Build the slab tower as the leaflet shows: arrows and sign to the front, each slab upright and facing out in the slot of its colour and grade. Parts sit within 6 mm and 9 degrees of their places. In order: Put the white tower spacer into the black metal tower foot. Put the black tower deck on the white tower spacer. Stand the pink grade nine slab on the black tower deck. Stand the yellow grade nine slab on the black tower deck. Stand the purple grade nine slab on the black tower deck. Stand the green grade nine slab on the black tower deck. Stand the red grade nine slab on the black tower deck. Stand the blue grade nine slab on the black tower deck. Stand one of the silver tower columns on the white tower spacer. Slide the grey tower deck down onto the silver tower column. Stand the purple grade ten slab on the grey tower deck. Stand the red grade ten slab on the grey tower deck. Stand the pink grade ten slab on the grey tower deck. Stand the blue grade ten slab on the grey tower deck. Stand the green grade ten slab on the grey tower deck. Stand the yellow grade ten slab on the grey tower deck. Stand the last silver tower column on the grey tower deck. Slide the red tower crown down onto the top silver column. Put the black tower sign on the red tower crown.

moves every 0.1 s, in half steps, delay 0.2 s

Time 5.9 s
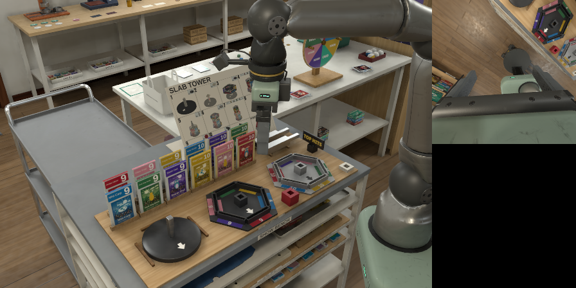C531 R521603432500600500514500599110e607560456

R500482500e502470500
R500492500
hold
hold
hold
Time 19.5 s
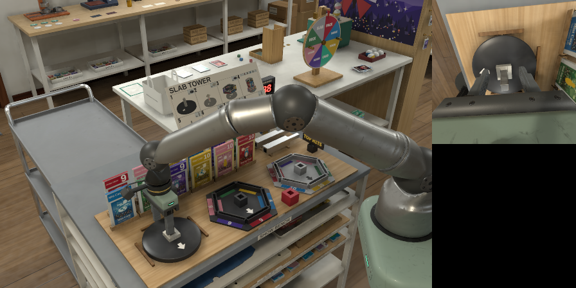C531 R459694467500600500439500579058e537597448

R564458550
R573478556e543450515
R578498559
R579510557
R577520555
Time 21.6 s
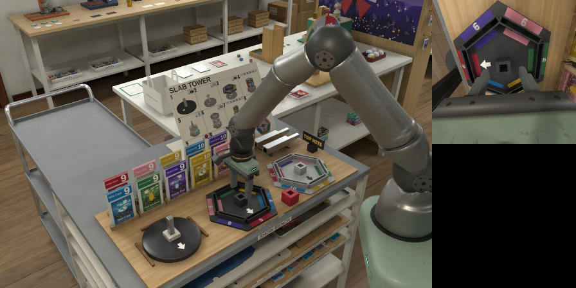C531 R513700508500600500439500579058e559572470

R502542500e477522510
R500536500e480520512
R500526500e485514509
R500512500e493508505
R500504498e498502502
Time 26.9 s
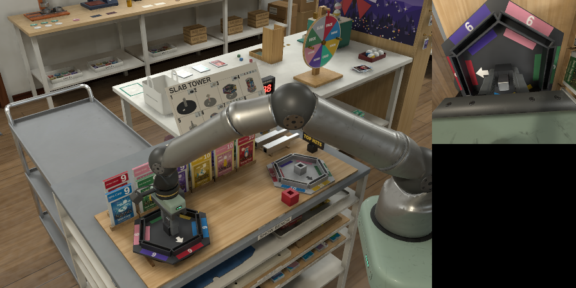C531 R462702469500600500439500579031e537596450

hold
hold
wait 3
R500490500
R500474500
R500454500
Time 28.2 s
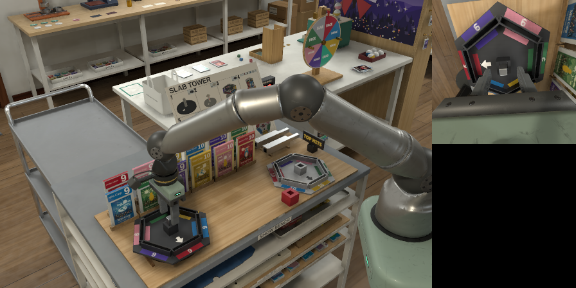C531 R462690469500600500439500580050e541591449

R476444561488500514500
R470446574483500519500
R470448584482500524500
R466452585482500525500
R463470588482500525500
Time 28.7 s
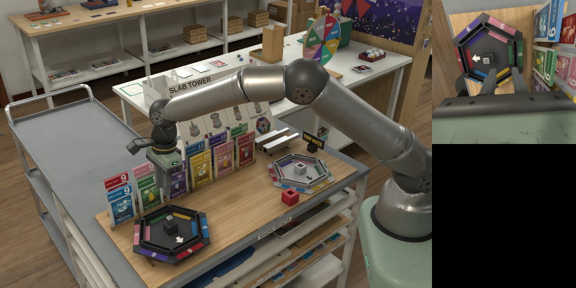C531 R457675483489599491439500580030e544586460

R459490592482500524500
R459508592483500519500
R460520586487500517500
R465526569490500514500
R475524551492500512500
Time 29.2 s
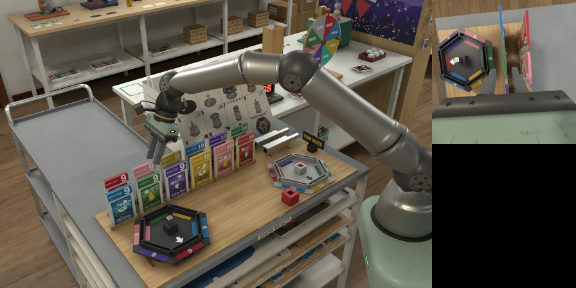C531 R447668507468591475439501579030e544591483

R485520529
R492516512498502502500
R496508501
R498502500
hold
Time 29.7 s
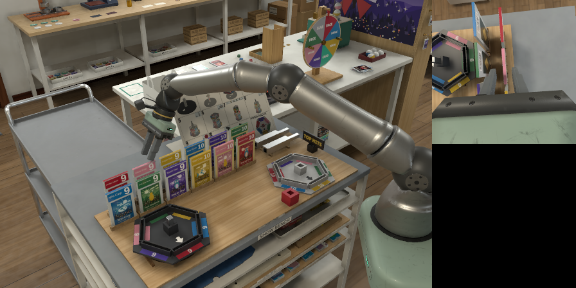C531 R441674519461587469439501579030e541603494

hold
R507506503e499496494
R511512506
R509514505500498502500
R505516503
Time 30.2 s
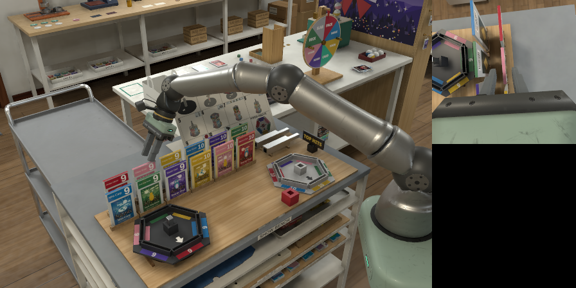C531 R442676520461587470440501580030e540603493

R495524497
R486534488
R481538485
R483538487
R486528490
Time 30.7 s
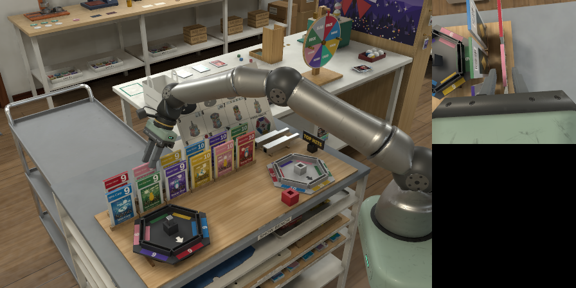C531 R440682519460587469439500579030e539605494

R493520493
hold
R500504500
hold
R500500500500500500470
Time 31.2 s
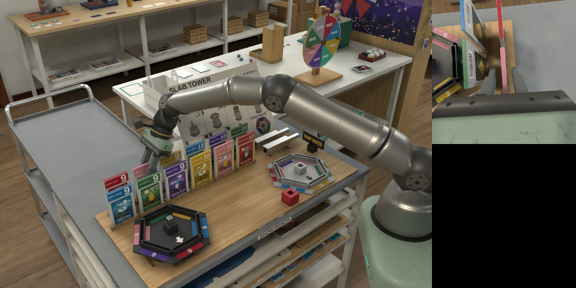C531 R438688517460587469439500579030e537610493

hold
hold
hold
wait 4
R500488500
R500476500
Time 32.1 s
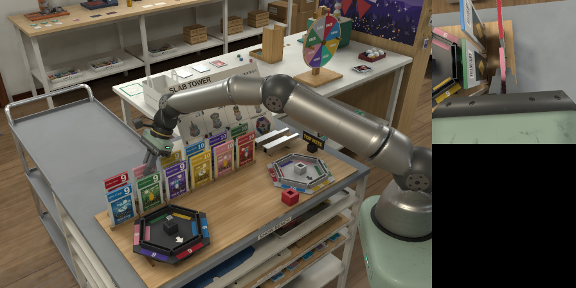C531 R438688517460586469439500579007e537610493

R500462500
R500456500
R500456498500506500500
R503460495500516500500
R505452493500524500500
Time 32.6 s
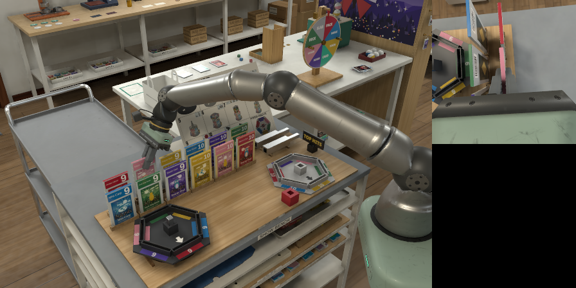C531 R438681517460587469439500579007e538607493

R506440491500530500500
R506436491500534500500
R506436491500536500500
R506440491500538500500
R506442489500536500500e517462448
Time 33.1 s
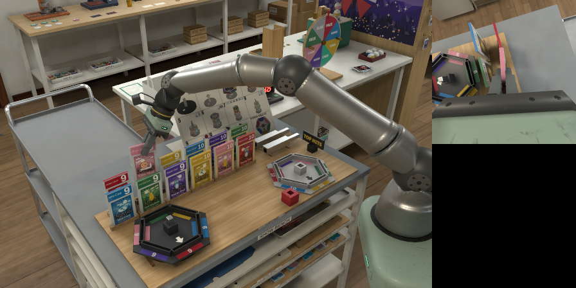C531 R439666515454586480459500591007e543593485

R506444489500536500500
R504448489500536500500
R504452487500536500500
R503456485500536500500
R503460483500536500500
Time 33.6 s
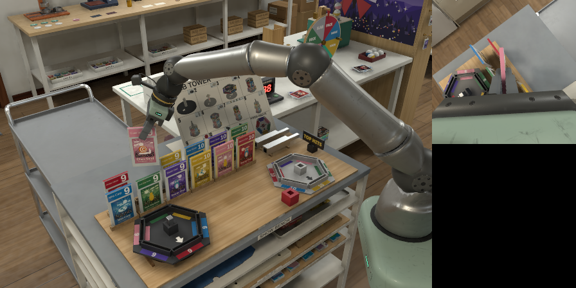C531 R441650512449586497494500600007e549582472

R503466483500536498500
R503474481500538498500
R500480480500538500500
R500486476500536500500
R497494472500536500500
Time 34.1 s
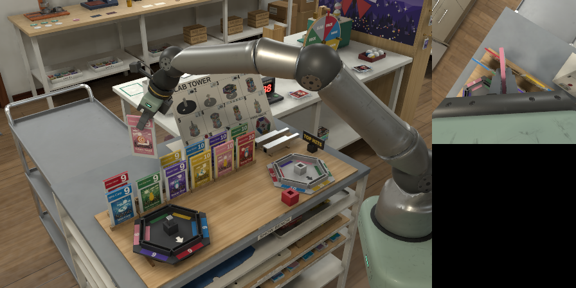C531 R442640508452587514529500596007e550579459

R494502468502536500500
R496510464502536500500
R495516460500536500500
R496520454500536500500
R496520444500538500500e482542442
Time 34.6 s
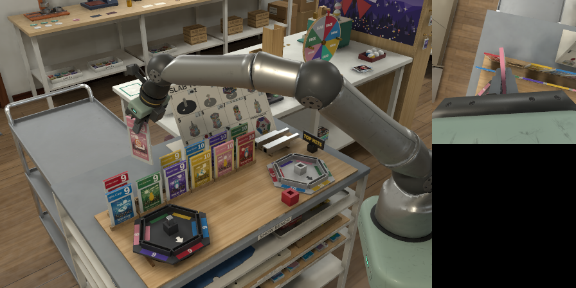C531 R441639500460586530560500580007e548583445

R500520433500538500500
R504530430500536500500
R507540434500536500500
R506552442500536500500
R505564450500536500500
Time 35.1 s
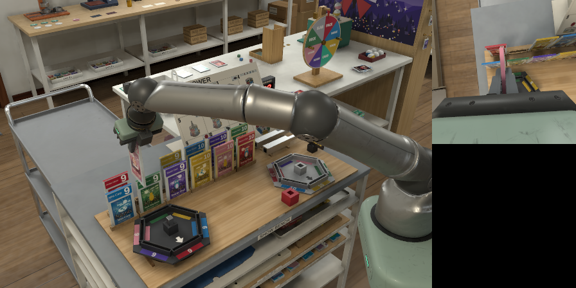C531 R441645483472586542584500554007e543594431

R505570457500536500500
R505570460500534498500
R505560471498526500500
R503546481498518500500
R502532487500510500500
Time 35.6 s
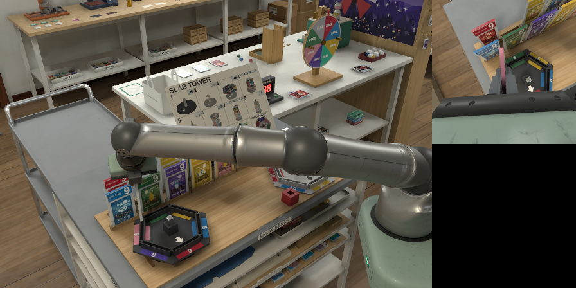C531 R442663470489586550597500523007e538609423

R499522496500504500500
R500510500
hold
hold
hold
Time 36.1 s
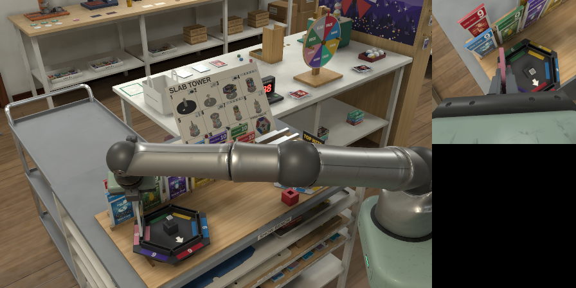C531 R443671467493586550599500513007e536615422

R498506500500502500508
R496514501502502500500
R496518503
R500518502
R502520502
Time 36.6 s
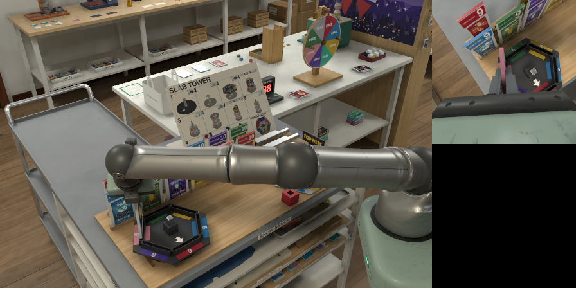C531 R442673467494586551599500513007e535616423

R500522500
R500518498
R500510500
R500504500
hold
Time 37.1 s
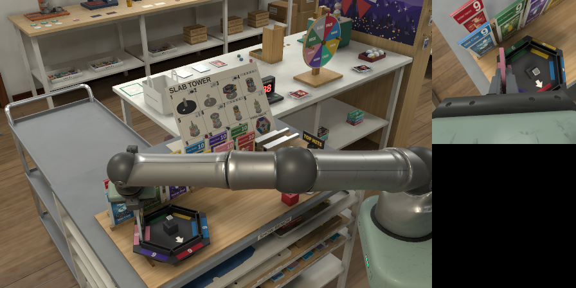C531 R442678467494586551599500513007e535618422

hold
R500500500500500500510
R500500500500500500506
hold
hold
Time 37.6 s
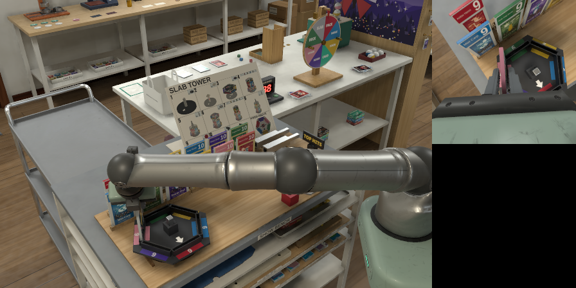C531 R442678467494586551599500513015e535618422

hold
hold
R501490494500500500517
R502478486
R504460475e505492491
R505448469
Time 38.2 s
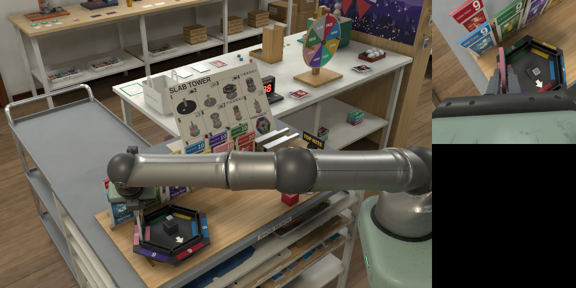C531 R442678467494586551599500513025e535618422

R505450471
R504458479
R505468493498504498500
R510474510496508499500
R518470531492516499500
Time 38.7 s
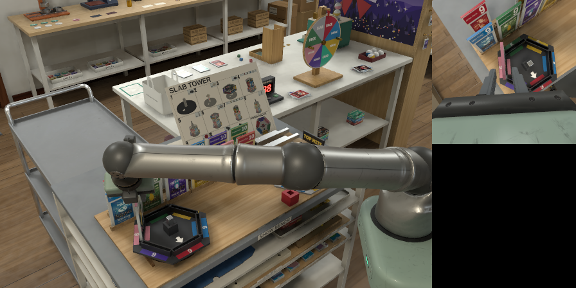C531 R443665460493586551599500513030e537614420

R528460546490522500500
R533454559486526500500
R535454569484530501500
R532462576484532501500
R526474581482532501500
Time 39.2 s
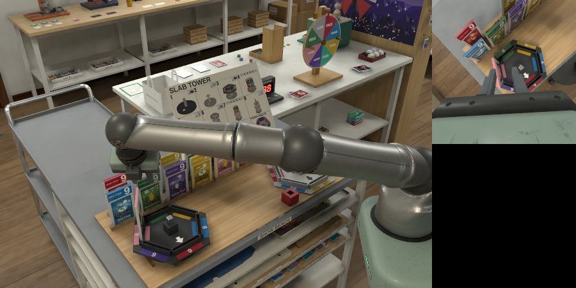C531 R449656469501590543600500496030e537607427

R521490586482532503500
R516508593483530505500
R513520587483530507500e484506562
R511528585485532507500
R510536581487532506500
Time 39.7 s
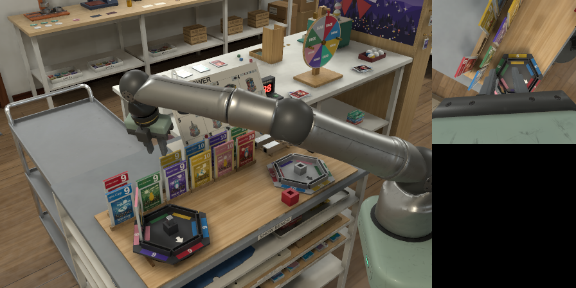C531 R456651492509596526594500467030e535602445

R510542579487532508500
R510546579487532508500
R508550582487534508500
R506554580490532510500
R505550574492528512500
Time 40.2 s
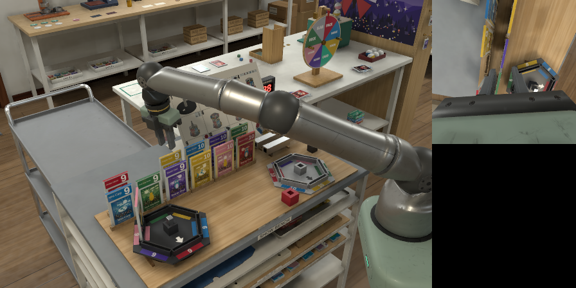C531 R459661515508599510579500439030e532606462

R503542560494524509500
R500536545495518507500
R498526525497510505500
R499516508
R498508502
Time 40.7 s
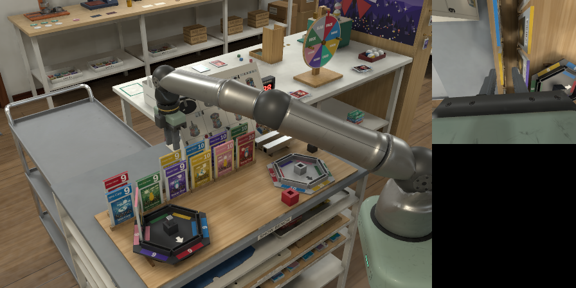C531 R460673533501600501562500421030e531612476

hold
hold
hold
R495502495
R488504490
R486510488
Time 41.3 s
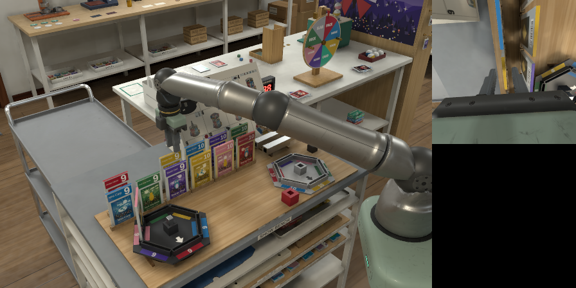C531 R460676534500600500561500420030e530613477

R488516492
R493528495
R498536498
R500540500e492520489
R500538500
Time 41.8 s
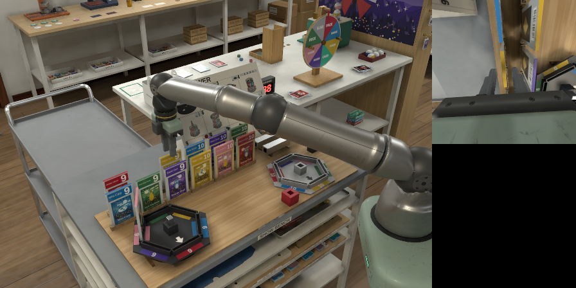C531 R457680532501600500561500420030e529617478

R500530500
R502518502
R500510500
hold
hold
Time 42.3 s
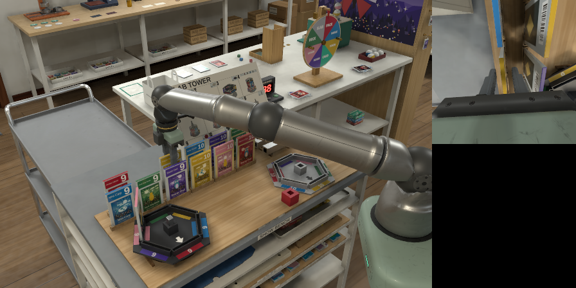C531 R458688532500600500561500420030e528620476

R502500500500500500470
hold
hold
hold
hold
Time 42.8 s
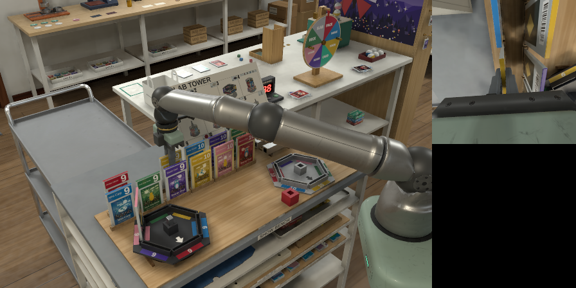C531 R457689532500600500561500421007e528621476

hold
R500488500
R500474500
R500462500
R500456500
R500452498500494500500
R501450492500486500500
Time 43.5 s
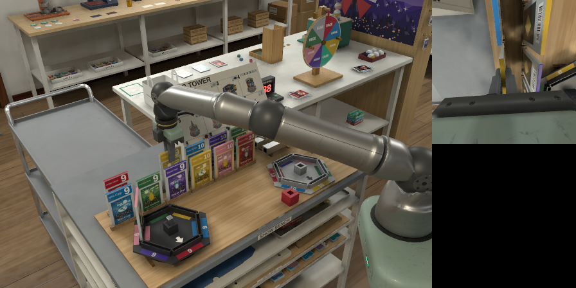C531 R457684532500600500561500421007e529619476

R499438484500478500500
R500422480500472500500
R502416477500466500500
R504416475500464500500
R505422473500464500500
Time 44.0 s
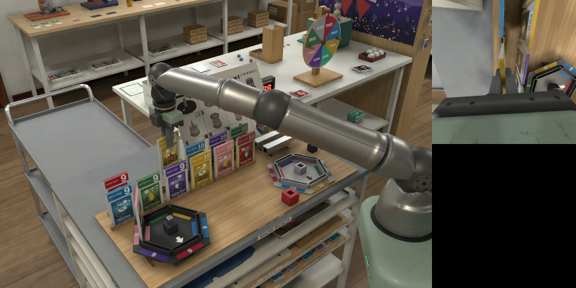C531 R457668529500600501572500431007e531611476

R505428473500464500500
R505438473500464498500
R507448472500464498500
R511462470500464500500e509474472
R514474467500464500500e511472459
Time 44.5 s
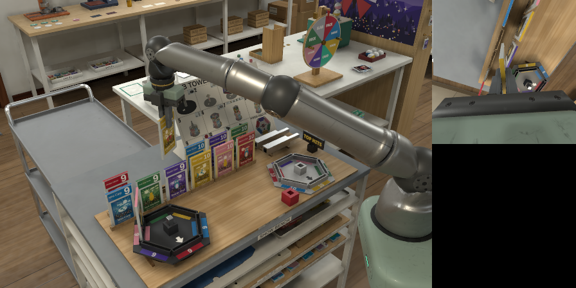C531 R459647521500600501592500460007e535602475

R514488463500464500500
R516500465500464500500
R516510465500464500500
R516516465500464498500
R514518467500464498500
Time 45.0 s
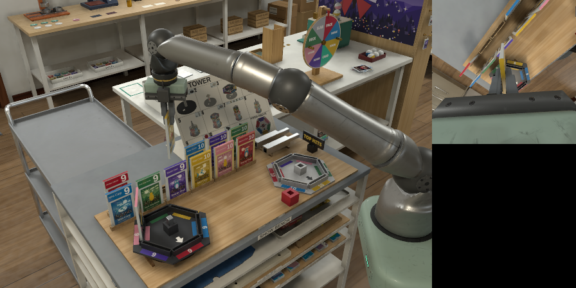C531 R462641512500600500600500494007e539594464

R513516469500464500500
R509512472500464500500
R506508477500464500500
R502508479500464500500
R503510481500464500500
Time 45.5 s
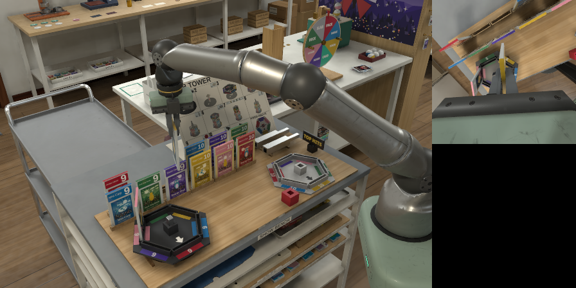C531 R466645504500600500596500529007e543588456

R503518481500464500500
R502524479500464500500
R506530477500464500500e505496481
R506538477500464500500
R508542476502464500500
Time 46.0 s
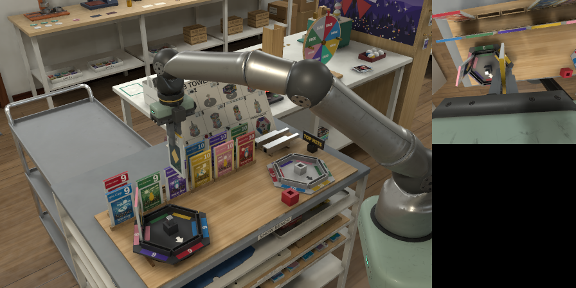C531 R467650498500600500580500560007e545585453

R508544476500464500500
R508548474500464500500
R508550474500464500500
R508544478500470500500
R505534485500480500500
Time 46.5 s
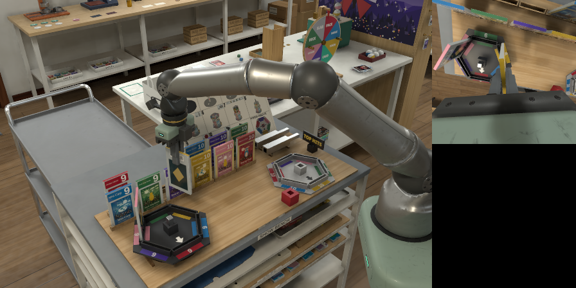C531 R469662491500600500554500584007e547584449

R503526491500488500500
R502520498
R500510500
hold
hold
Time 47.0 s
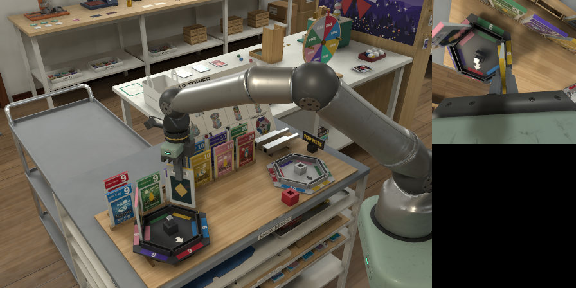C531 R470671488500600500538500592007e547584448

R500510502500500500508
R500518502
R500520502
R500518500
R500520500
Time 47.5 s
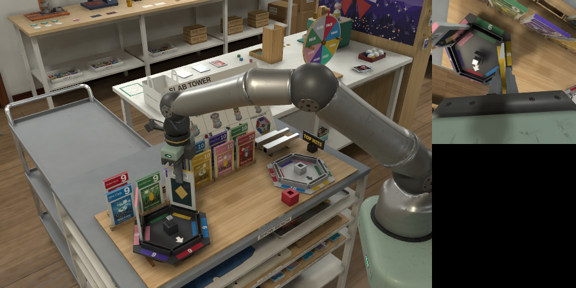C531 R470673488500600500538500592007e546585448

R500522500
R500518500
R500510500
hold
hold
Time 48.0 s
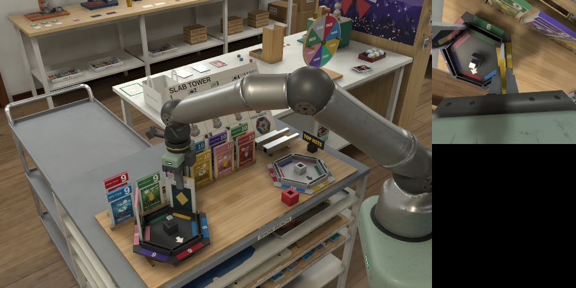C531 R470679488500600500538500592007e544587448

hold
R500500500500500500510
R500500500500500500506
hold
hold
hold
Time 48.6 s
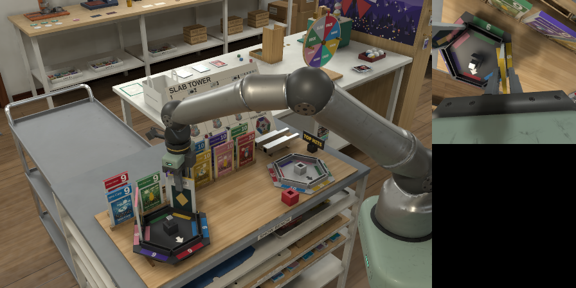C531 R470679488500600500538500592017e544587448

hold
hold
hold
hold
hold
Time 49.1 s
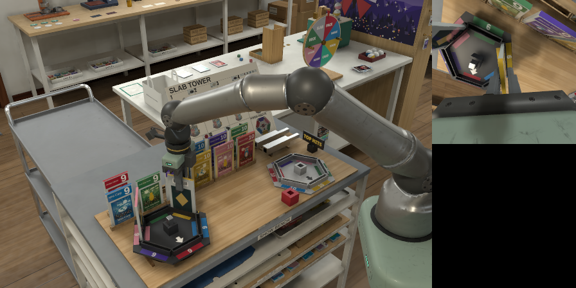C531 R470679488500600500538500592013e544587448

hold
R500488500500500500517
R500474500
R500452498e511488494
R500438498
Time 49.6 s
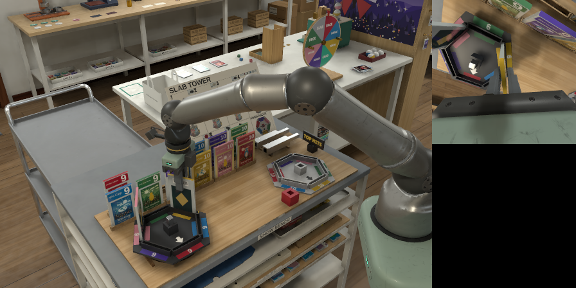C531 R470679488500600500538500592016e545587448

R500444500
R499456504500498500500
R497456509500490498500
R494452513500482498500
R492450522500474500500
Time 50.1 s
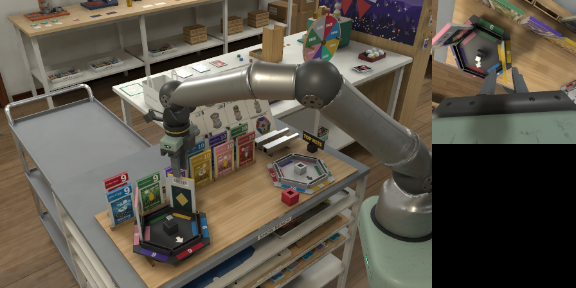C531 R470665488500600500538500593030e548583448

R491456528500466500500
R491472532500464500500
R490492534500464500500
R492508534500462500500
R492518536500462500500
